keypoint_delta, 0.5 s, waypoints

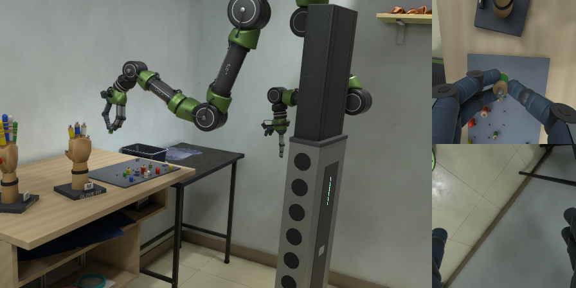R 299 419 1942, -4 87 49, -34 -48 81, 126, tips 0 -75 146, 12 74 147, -12 74 147. L -385 327 1644, -13 98 -16, -84 -2 55, 5, tips 0 11 145, 12 -12 146, -12 -11 146. Base. Camera 552, 1 22 98, 100 -7 0

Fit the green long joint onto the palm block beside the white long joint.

R500500500i500500500m500500500 L456472416495494472489494483t500489495i500511496m500508497 B500500500
